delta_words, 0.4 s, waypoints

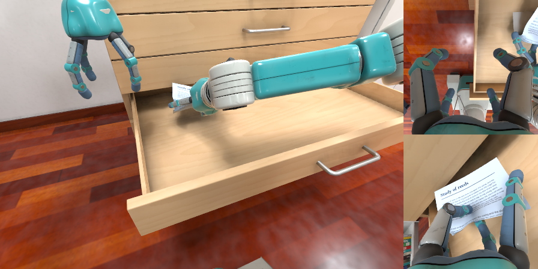R -10 243 443, -28 55 79, 19 83 -52, 0, tips 0 -5 119, 82 0 120, 0 7 119, -75 0 122. L -172 136 328, 0 100 0, 42 0 91, 99, tips 0 56 123, 55 0 123, 0 -56 123, -56 0 123. Camera 606, 0 64 77, 100 0 0

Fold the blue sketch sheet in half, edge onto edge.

R right 10 down 28 near 31 tipaway 0t500516488i503500498m500476481 L close 1t500500499i500500500m500500500r500500500
